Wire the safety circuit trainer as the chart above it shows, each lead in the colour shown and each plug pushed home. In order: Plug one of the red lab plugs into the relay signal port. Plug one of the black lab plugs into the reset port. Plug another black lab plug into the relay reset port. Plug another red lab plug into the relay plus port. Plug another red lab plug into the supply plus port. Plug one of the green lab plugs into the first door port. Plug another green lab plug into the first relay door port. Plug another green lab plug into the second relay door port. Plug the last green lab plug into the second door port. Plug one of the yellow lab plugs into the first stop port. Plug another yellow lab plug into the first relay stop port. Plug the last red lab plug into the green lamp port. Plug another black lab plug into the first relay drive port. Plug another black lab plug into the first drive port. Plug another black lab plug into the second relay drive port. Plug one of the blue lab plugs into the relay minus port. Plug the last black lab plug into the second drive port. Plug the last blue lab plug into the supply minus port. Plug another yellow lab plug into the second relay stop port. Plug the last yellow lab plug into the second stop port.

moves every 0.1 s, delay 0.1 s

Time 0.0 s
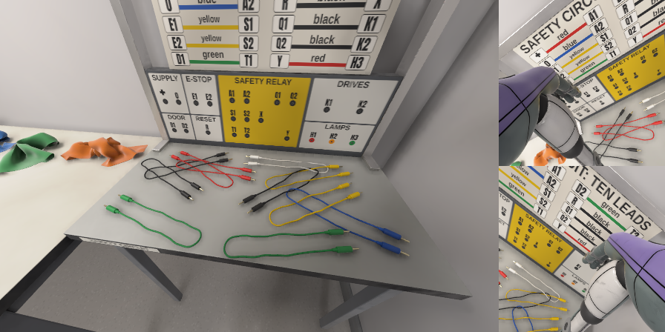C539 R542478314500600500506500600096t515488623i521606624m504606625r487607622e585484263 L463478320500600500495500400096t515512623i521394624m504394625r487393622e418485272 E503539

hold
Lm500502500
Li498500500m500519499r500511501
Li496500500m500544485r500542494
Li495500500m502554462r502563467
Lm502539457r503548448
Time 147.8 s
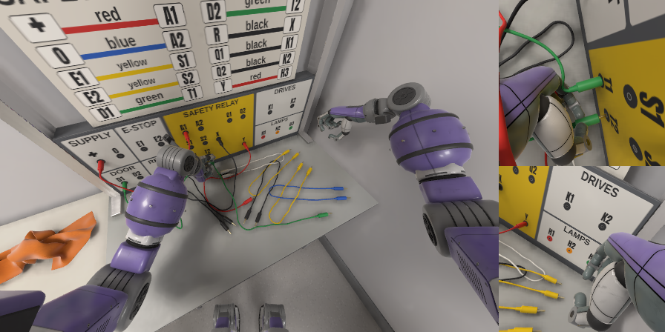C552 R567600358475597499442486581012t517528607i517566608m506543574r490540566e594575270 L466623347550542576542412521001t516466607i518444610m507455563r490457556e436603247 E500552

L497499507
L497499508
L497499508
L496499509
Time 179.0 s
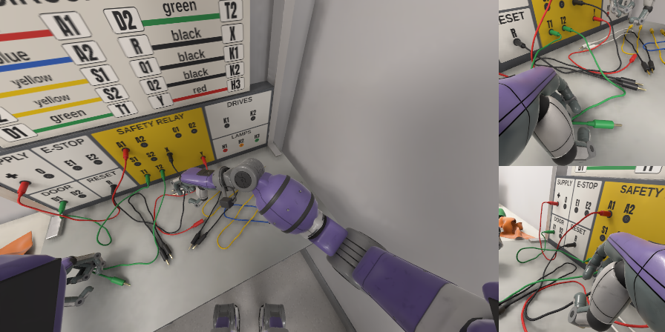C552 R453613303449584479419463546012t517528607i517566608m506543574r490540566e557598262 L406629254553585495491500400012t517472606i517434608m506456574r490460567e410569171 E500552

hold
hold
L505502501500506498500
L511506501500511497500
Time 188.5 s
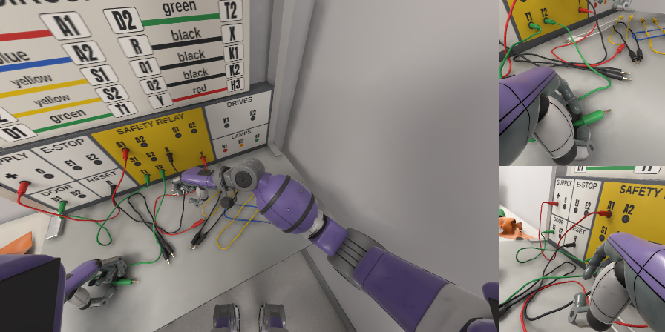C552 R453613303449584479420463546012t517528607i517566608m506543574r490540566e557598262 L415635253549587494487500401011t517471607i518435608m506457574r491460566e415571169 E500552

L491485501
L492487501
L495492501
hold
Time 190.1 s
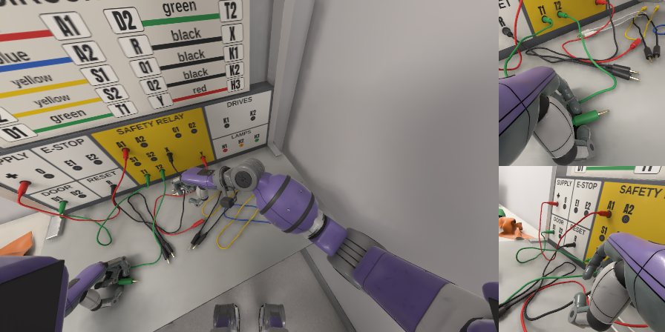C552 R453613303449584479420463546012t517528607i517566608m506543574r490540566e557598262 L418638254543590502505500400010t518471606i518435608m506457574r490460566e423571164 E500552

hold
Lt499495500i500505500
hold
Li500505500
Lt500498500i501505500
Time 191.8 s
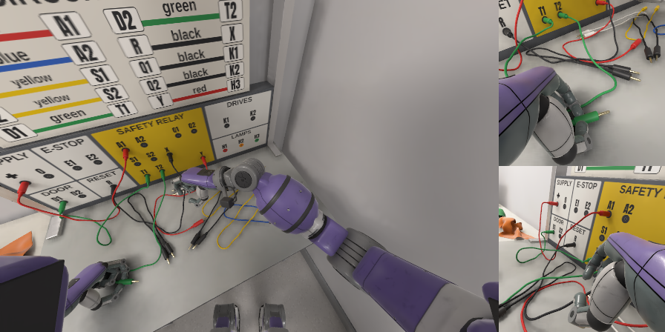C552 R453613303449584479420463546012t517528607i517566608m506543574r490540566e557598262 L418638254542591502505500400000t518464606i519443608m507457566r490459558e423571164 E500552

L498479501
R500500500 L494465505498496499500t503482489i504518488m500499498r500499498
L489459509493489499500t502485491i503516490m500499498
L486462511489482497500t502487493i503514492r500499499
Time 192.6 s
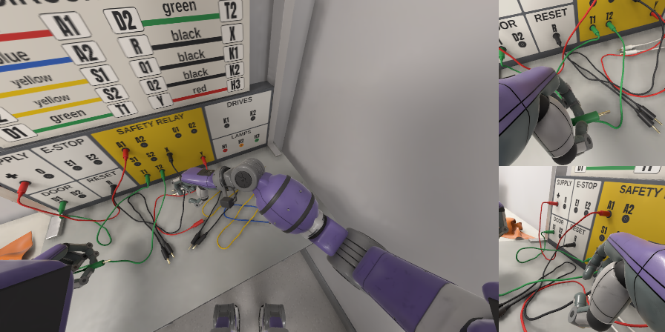C552 R453613303449584479420463546012t517528607i517566608m506543574r490540566e557598262 L408614261551586500546472416000t518464606i519443608m506455562r490457556e411564167 E500552

L483489514486472489500
L482492514488473488500
L482494514489473487500
L481497514491473486500
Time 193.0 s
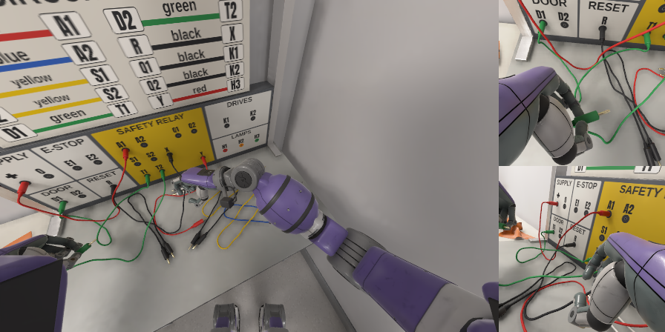C552 R453613303449584479420463546012t517528607i517566608m506543574r490540566e557598262 L401610267564577508568449447000t518464606i519443608m506455562r490457556e402566176 E500552

L481500515492472485500
L481503515493472484500
L481505516495472484500
L481507516497472484500
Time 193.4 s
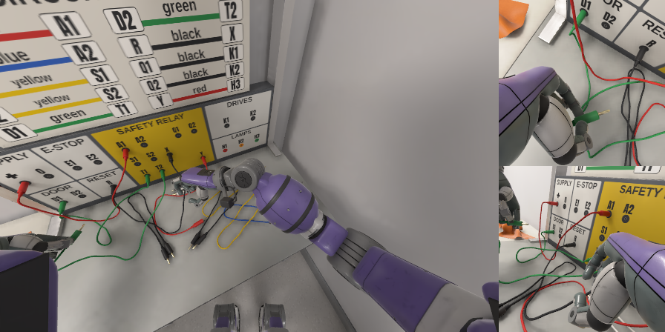C552 R453613303449584479420463546012t517528607i517566608m506543574r490540566e557598262 L393610274573562530568429483000t518464606i519444608m506455562r490457556e398569183 E500552

L482510516498472483500
L483511516500472483500
L483512516502473484500
L482516519503473485500
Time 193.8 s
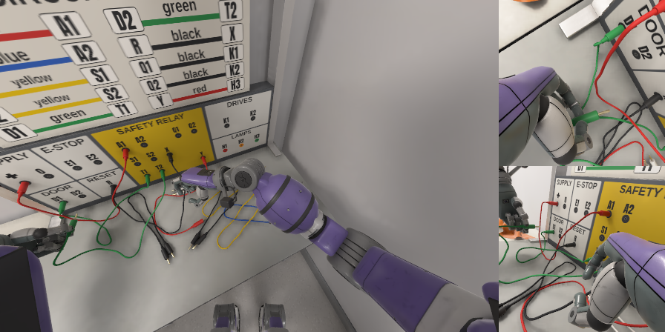C552 R453613303449584479420463546012t517528607i517566608m506543574r490540566e557598262 L386614282569546556552415506000t518464606i519443608m506455562r490457556e399573187 E500552

L479520524504474486500
L478519528504481490500
L480516530502491495500
L485511523501497499500
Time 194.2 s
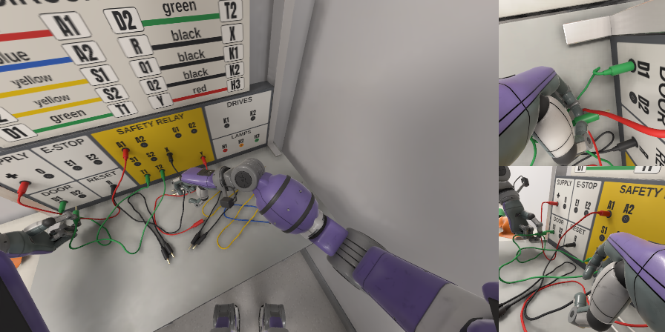C552 R453613303449584479420463546012t517528607i517566608m506543574r490540566e557598262 L376622295555530578531406514000t518464606i519443608m506455562r490457556e400582198 E500552

L493504510
L499501501
Lt502484491i504516490
Lt501488494i502512493m500499499r500499499
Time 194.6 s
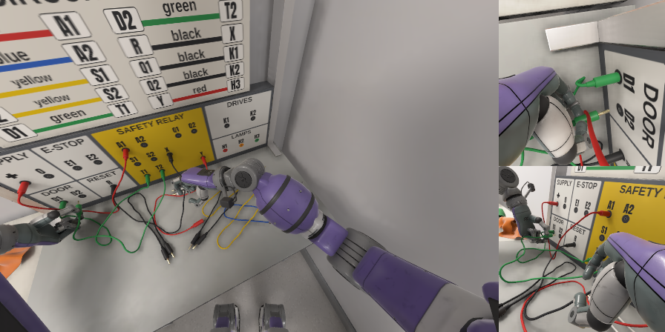C552 R453613303449584479420463546012t517528607i517566608m506543574r490540566e557598262 L374623298554530579531406514000t518464606i518443608m506455562r490457556e399582201 E500552

L500500502499501500500t501491495i502510494
L500500503498503499500t501490495
L500500504498505499500i498510494m500501501
L499500505497505499500
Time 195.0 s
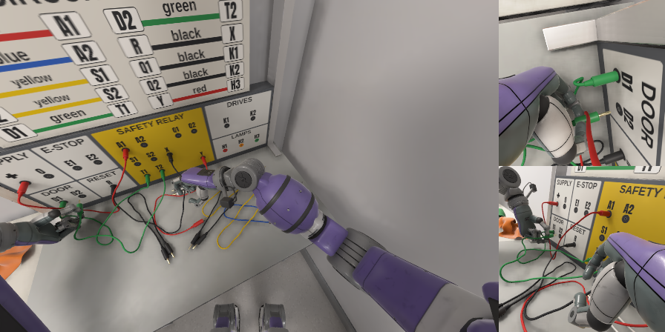C552 R453613303449584479420463546012t517528607i517566608m506543574r490540566e557598262 L374623298557531576531406515001t517465606i518443608m506454562r490456555e398582202 E500552

L499500504497505499500
L498499504497505499500
L498500503498504499500
hold
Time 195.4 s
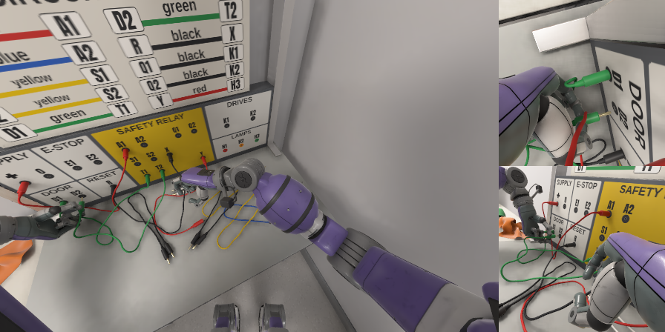C552 R453613303449584479420463546012t517528607i517566608m506543574r490540566e557598262 L374623300563533570530406516000t517465606i520443608m506455563r490456555e394579207 E500552

L499500501
L500500501
hold
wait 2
L499501498
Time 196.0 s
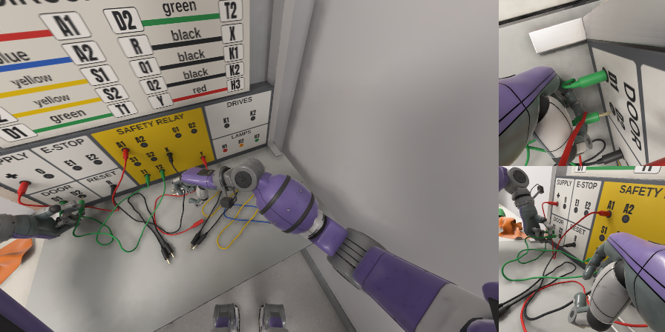C552 R453613303449584479420463546012t517528607i517566608m506543574r490540566e557598262 L374623300563533570530406516000t517465606i520443608m506455563r490456555e394579208 E500552

L498503498
L498502500
L498501503
L498500504
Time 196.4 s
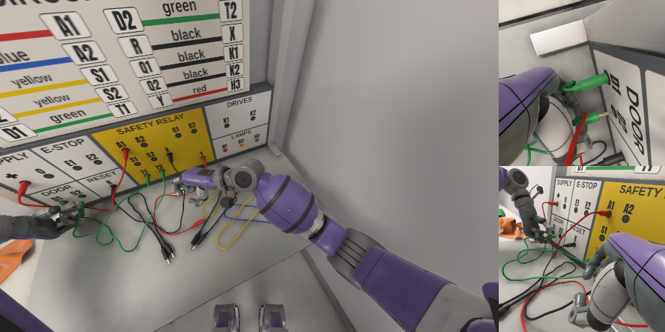C552 R453613303449584479420463546012t517528607i517566608m506543574r490540566e557598262 L373623300563533570530406516000t517465606i520443608m506455563r490456555e394579208 E500552

L498500504
L499500504
L499500504
hold
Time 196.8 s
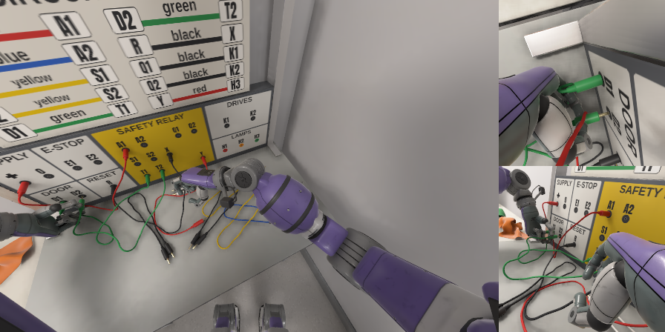C552 R453613303449584479420463546012t517528607i517566608m506543574r490540566e557598262 L372624302563533570530406516000t517465606i520443608m506455563r490456555e393579210 E500552

L499500501
Lt502488494i501512493r500501501
Lt502486492i502514491
Lt502483490i501517489
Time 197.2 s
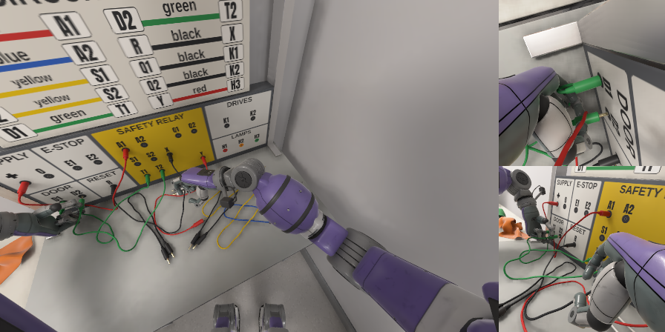C552 R453613303449584479420463546012t517528607i517566608m506543574r490540566e557598262 L372624302563533570530406517000t517465606i521443609m506455563r490457556e393579210 E500552

Lt503481489i502518488
Lt503484491i503516490
L500499500t502488494i502512493m500499499r500499499
L500498500501500501500t502490495i502510494
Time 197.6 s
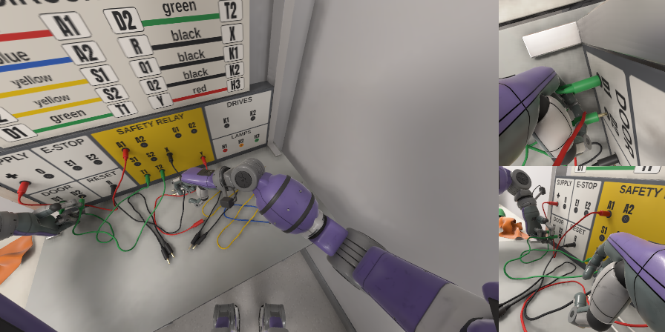C552 R453613303449584479420463546012t517528607i517566608m506543574r490540566e557598262 L372623302563533570530406516000t517465606i519444608m506455562r490457556e393579210 E500552

L499497502501499501500
L499497503t502488494i501512493m500500501
L498498504t502486492i503514491r500500501
L498499505t503484491i504516490
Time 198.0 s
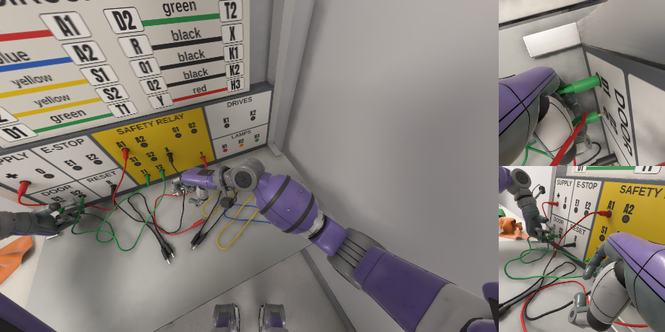C552 R453613303449584479420463546012t517528607i517566608m506543574r490540566e557598262 L372623303562533571531406516001t517465606i518443608m506454562r490456555e393579210 E500552

L497498506t503482489i504518488
L497498506t503480488i504519487
L497499507t504479487i505520486
L497499507
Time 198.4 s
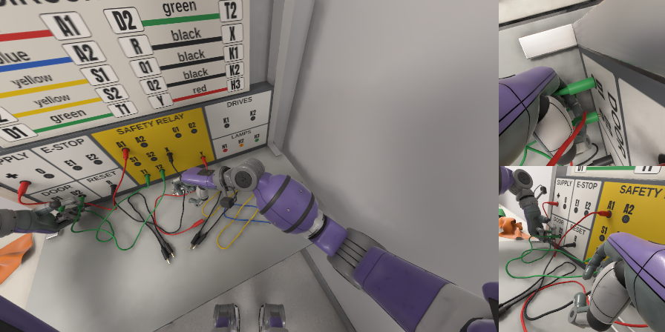C552 R453613303449584479420463546012t517528607i517566608m506543574r490540566e557598262 L371623304563533571531406516000t516464606i518443608m506454563r490456556e392579212 E500552

L497499508t504480487
L496498509
L496498509
hold
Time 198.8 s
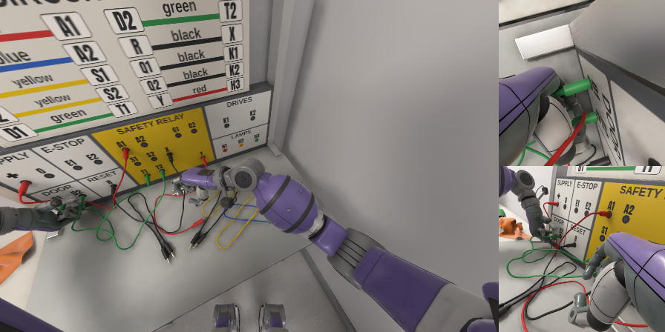C552 R453613303449584479420463546012t517528607i517566608m506543574r490540566e557598262 L371623306562533571531406516000t516464606i518443608m506454563r490456556e392578214 E500552

hold
L499499502
L501499496500500500500t504485492i504515490m500501502r500501502
L503494486t502496498i501503496m500502507r500503506
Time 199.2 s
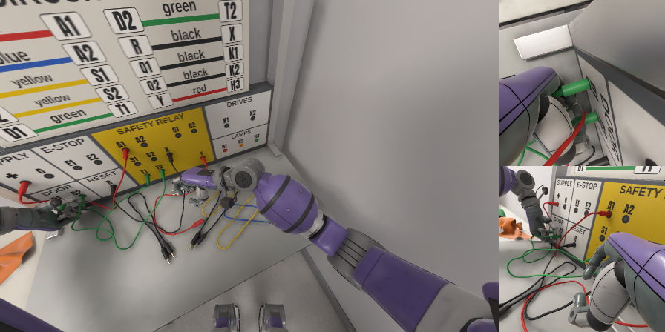C552 R453613303449584479420463546012t517528607i517566608m506543574r490540566e557598262 L371623305562533572531406516000t517464606i518443609m506455563r490457556e392579212 E500552

L507488474499502501500t500506501i499493499m500500507r500501507
L517483466498510504500t499508501i499491499m500501508r500502507
L526481467497519508500t499509502i499491500r500501505
L527485477497525512500t500504500i500496500m500501503
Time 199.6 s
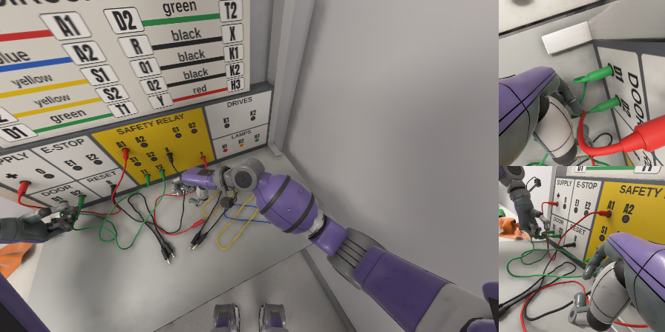C552 R453613303449584479420463546012t517528607i517566608m506543574r490540566e557598262 L378617293569539562539409514011t517471607i517434608m507457573r490460565e393576201 E500552

L523489485497528514500t500501499
L523490490499530514500i500501500
L523490492501530514500
L524490493502530514500
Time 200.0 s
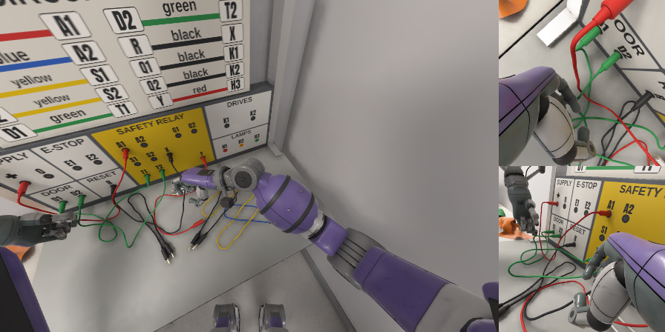C552 R453613303449584479420463546012t517528607i517566608m506543574r490540566e557598262 L387613286578553534557418498012t517472606i518434607m507457574r490460566e391571198 E500552

L524491495504530514500
L524491497506529512500
L524491497508530512500
L524491498509530511500
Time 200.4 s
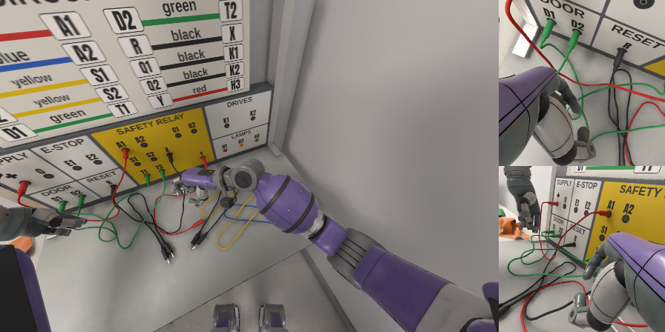C552 R453613303449584479420463546012t517528607i517566608m506543574r490540566e557598262 L398609283572570501564435459012t517472606i518434607m507457574r490460566e389567197 E500552

L524491498510529510500
L524491499511529508500
L523491500512529507500
L522492500513529505500
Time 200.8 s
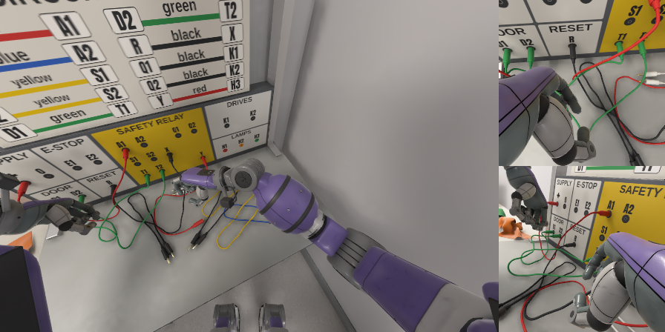C552 R453613303449584479420463546012t517528607i517566608m506543574r490540566e557598262 L408606282558580484546452425012t517472606i518434607m507457574r490460566e389566196 E500552

L522493500513529504500
L521493500514529502500
L519493500514530500500
L517494500514529499500
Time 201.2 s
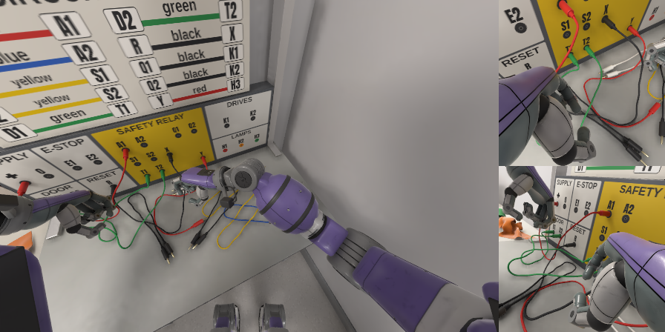C552 R453613303449584479420463546012t517528607i517566608m506543574r490540566e557598262 L415603282547586479515469406012t517472606i518434607m507457574r490460566e390567195 E500552

L517494500515530498500
L516495500514530496500
L514495501512528495500
L512496500510524494500
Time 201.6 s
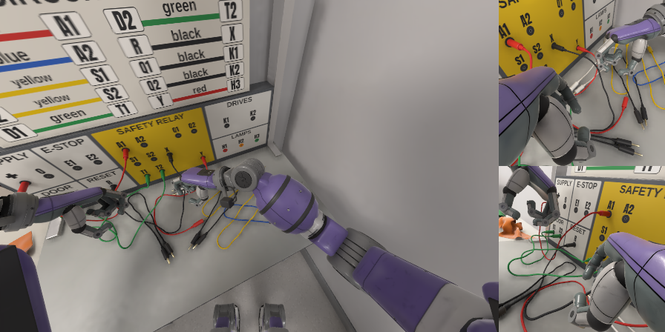C552 R453613303449584479420463546012t517528607i517566608m506543574r490540566e557598262 L423601282540589477466492406012t517472606i518434607m507457574r490460566e389568198 E500552

L509497500508518495500
L505499500504510497500
L502500499501503499500
hold
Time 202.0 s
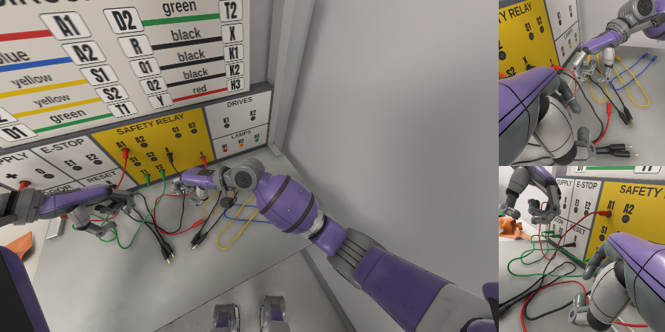C552 R453613303449584479420463546012t517528607i517566608m506543574r490540566e557598262 L426600282541588477450500413012t517472606i518434607m507457574r490460566e389569200 E500552

hold
B500500501
B501496508
B503490521
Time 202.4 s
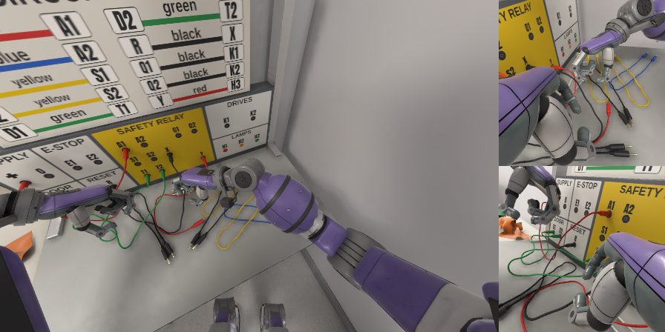C552 R453613303449584479420463546012t517528607i517566608m506543574r490540566e557598262 L426600282541588477450500413012t517472606i518434607m507457574r490460566e389569200 E500552

B504482536
L502499501 B506476549
B508471559
B509468566
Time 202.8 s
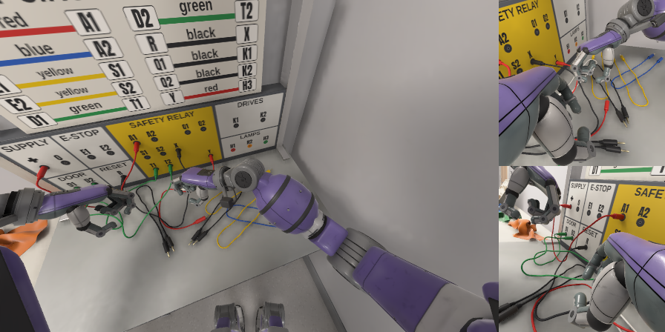C552 R453613303449584479419463546012t517528607i517566608m506543574r490540566e557598262 L426600282541588477450500413012t517472606i518434607m507457574r490460566e389569201 E500552

B510467569
B509468567
B508471562
B507475553
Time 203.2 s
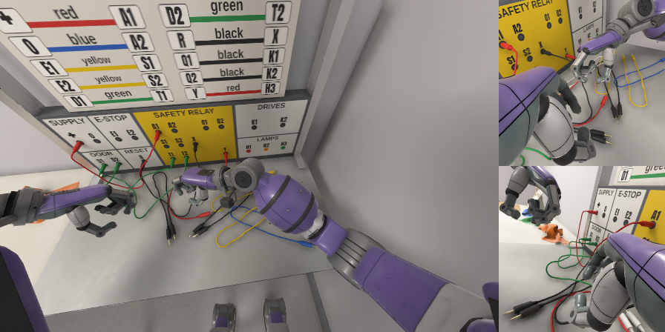C552 R453613303449584479420463546012t517528607i517566608m506543574r490540566e556598260 L426600282541588477450500413012t517472606i518434607m507457574r490460566e387569203 E500552

B506481541
B504487529
B502494514
hold
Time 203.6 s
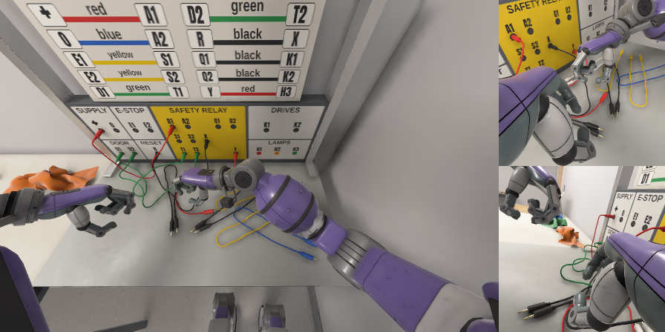C552 R453613303449583479420463546012t517528607i517566608m506543574r490540566e556598262 L426600282541588477450500413012t517472606i518434607m507457574r490460566e389569200 E500552

hold
hold
hold
hold
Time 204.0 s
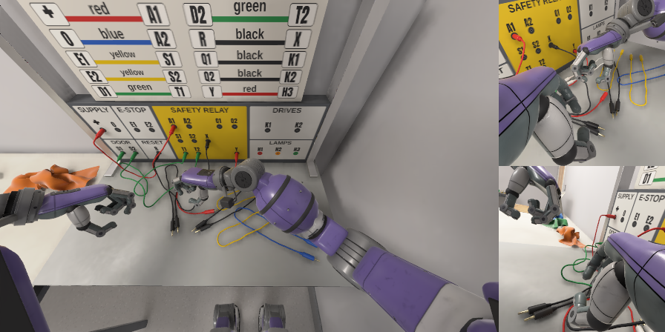C552 R453613303449584479420463546012t517528607i517566608m506543574r490540566e557598262 L426600282541588477450500413012t517472606i518434607m507457574r490460566e389569200 E500552

hold
hold
R507500502498507498500 L501500500
R515499504496515497500 L502500501499499500500
R522499505494522496500 L505501502497498500500
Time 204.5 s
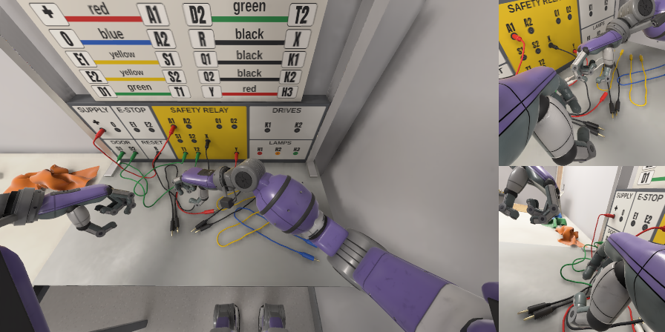C552 R454613303449584480421464550012t517528607i517566608m506543574r490540566e557599261 L426600282541588477450500413012t517472606i518434607m507457574r490460566e389569200 E500552

R526499506492527496500e510509477 L509502503494497499500
R529499508491530496500e507509474 L513503505492496499500
R531499509490531497500e500510471 L518504507490494499500
R531499508490531498500e500508476 L522504509488492498500
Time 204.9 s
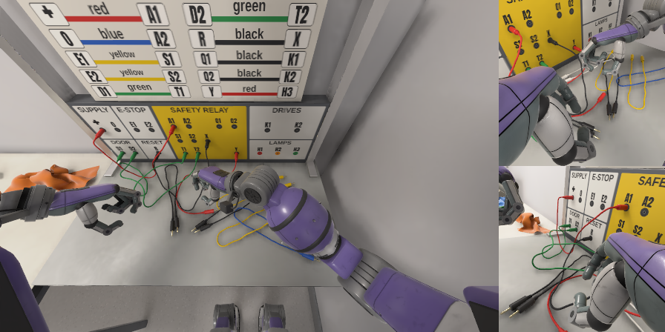C552 R467613307448585491449477583012t517528607i517566608m506543574r490540566e561604247 L431601283543585470455492411012t517472606i518434607m507457574r490460566e386567205 E500552

R531499507490531499500e499506480 L526505510487491497500
R533499507490532500500e501504485 L531506512487489497500
R533499507490531501500e499503487 L534507513488488497500
R535499507490530502500e502501491 L540508515489487496500e500505529
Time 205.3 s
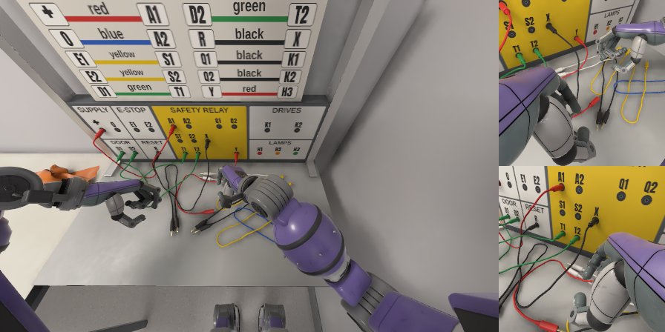C552 R481612311447585503492491599012t517528607i517566608m506543574r490540566e561606240 L443603287551577461468475409012t517472606i518434607m507457574r490460566e382563217 E500552

R536498506491530503500e499502490 L545509517491486496500e509520529
R539499506491530503500e497503488 L551510519493486496500e520535528
R542499505492529503500e503501494 L556511521495486496500e530544528
R544498504493527503500e507499496 L560512523498486498500e539548528
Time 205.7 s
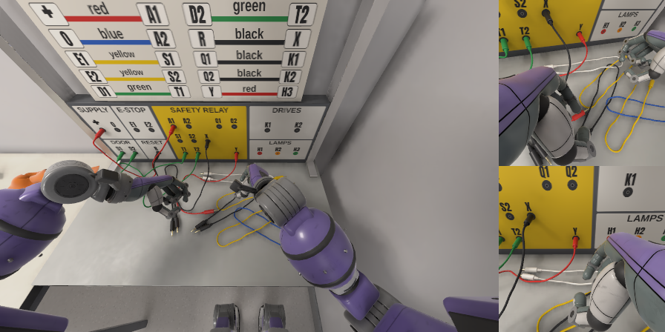C552 R497611314447583516536506593012t517528607i517566608m506543574r490540566e562606236 L463607295563568462484464408012t517472606i518434607m507457574r490460566e390576230 E500552

R545498504493525503500e504500494 L561512523500486499500
R547498502493522503500e504500493 L563512524503486500500
R548498501494519502500e507500493 L562513524505487502500
R549498501495516501500e511499494 L561514525508487504500
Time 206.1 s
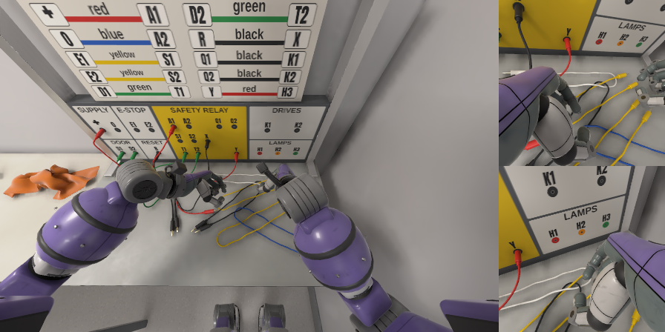C552 R515610316449582525563515576012t517528607i517566608m506543574r490540566e564606234 L486612304569567474500464407012t517472606i518434607m507457574r490460566e405591238 E500552

R550498500495514501500e514497496 L560515525511487507500
R553497499494513500500e517495496 L557516524513487510500
R557497498494511500500e520494496 L554517523515487513500e562512513
R561496497494509499500e525492495 L548518521515488514500e552505516
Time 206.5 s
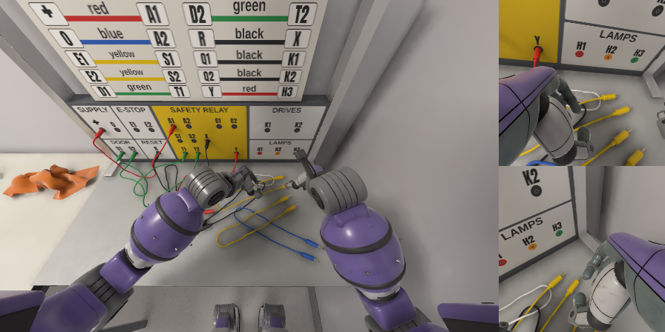C552 R537609316454584530578522559012t517528607i517566608m506543574r490540566e570605231 L511619316565576496520478405012t517472606i518434607m507457574r490460566e432603246 E500552

R562497497494508499500e526491496 L539519518512490512500e545502513
R554496497495506499500e523491497 L525516512508494508500
R541498497496504499500e517493498 L513514506
R523499498497502499500e510495499 L504509502
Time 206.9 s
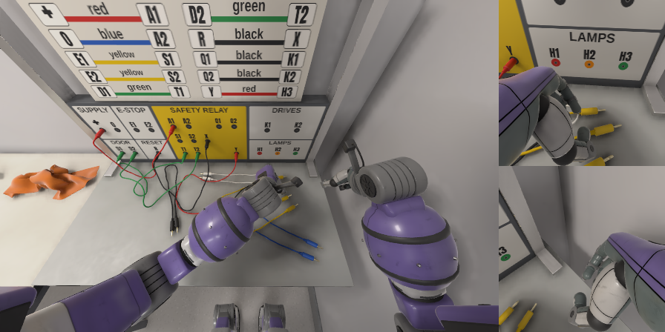C552 R562608315458586528584526547012t517528607i517566608m506543574r490540566e580602229 L527626325551584518535499406012t517472606i518434607m507457574r490460566e450604251 E500552

R507499500
hold
L499502500500500501500
L500501500
